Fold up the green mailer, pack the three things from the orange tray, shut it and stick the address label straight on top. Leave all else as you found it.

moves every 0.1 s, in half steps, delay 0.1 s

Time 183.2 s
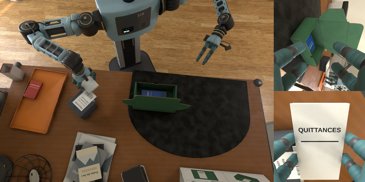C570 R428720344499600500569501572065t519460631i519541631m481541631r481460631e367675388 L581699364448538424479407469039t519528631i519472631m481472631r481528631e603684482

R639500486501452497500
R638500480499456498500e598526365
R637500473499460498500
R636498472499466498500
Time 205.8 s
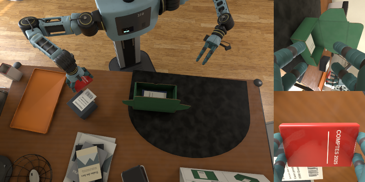C570 R421717343499600500573501568105t518440632i519561631m481561632r481439632e366674393 L581699364448538424479407469039t519528631i519472631m481472631r481528631e603684482

R639500490501524497500
R639502490500524496500
R639502490498522496500e591526371
R637500491499520498500
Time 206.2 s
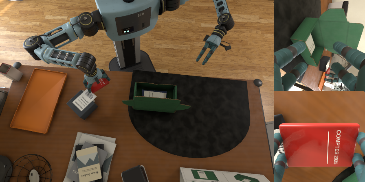C570 R441718341499600500581501559105t518440632i519561631m481561632r481439632e376679368 L581699364448538424479407469039t519528631i519472631m481472631r481528631e603684482

R636500489499518498500
R636500485499514498500
R635500483499512498500e623494424
R634500481499510498500e623484438
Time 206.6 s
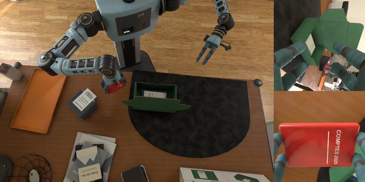C570 R467718338499600500588501547105t518440632i519561631m481561632r481439632e395682349 L581699364448538424479407469039t519528631i519472631m481472631r481528631e603684482

R634500481499510498500
R633502480499510498500
R633502480498510496500
R635500479498508496500
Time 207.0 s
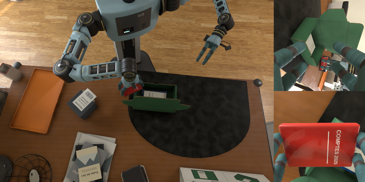C570 R490719334499600501591501542105t518440632i519561631m481561632r481439632e417680340 L581699364448538424479407469039t519528631i519472631m481472631r481528631e603684482

R633500480498508496500
R633500480499508498500
R624502480499508498500
R588500487
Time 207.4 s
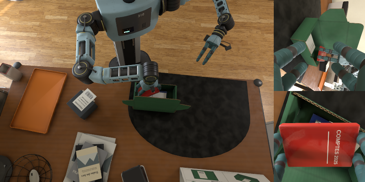C570 R513719330499600501593501537105t518440632i519561631m481561632r481439632e439679338 L581699364448538424479407469039t519528631i519472631m481472631r481528631e603684482

R545498495496504497500
hold
hold
hold
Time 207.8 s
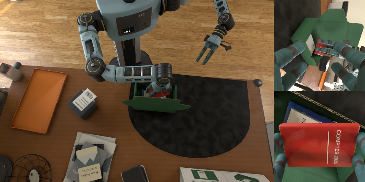C570 R525719329499600500594501534105t518440632i519561631m481561632r481439632e450678340 L581699364447538424479407469039t519528631i519472631m481472631r481528631e603684482

hold
hold
R498498501 B500503496
B500511486
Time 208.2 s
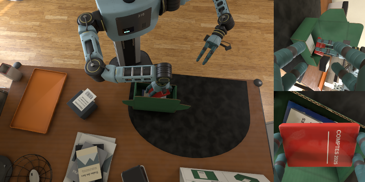C570 R525719329500600500594500534105t518440632i519561631m481561632r481439632e450678340 L581699364447538424479407469039t519528631i519472631m481472631r481528631e603684482

B500524471
B501536456
B501546443
B502553435
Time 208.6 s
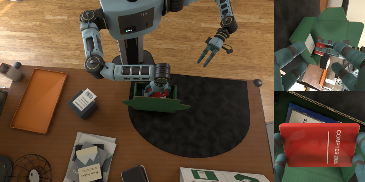C570 R524719328500600500596500529105t518440632i519561631m481561632r481439632e451678346 L582699361444538427477407470039t519528631i519472631m481472631r481528631e614684476

B502557430
B503557429
B502555431
B502550438
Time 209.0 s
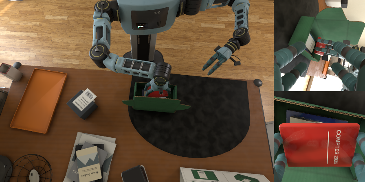C570 R523719329500600500600501508105t518440632i519561631m481561632r481439632e454678360 L587699348429538441471407476039t519528631i519472631m481472631r481528631e639684456

B501542448
B501531461
B500519476
hold
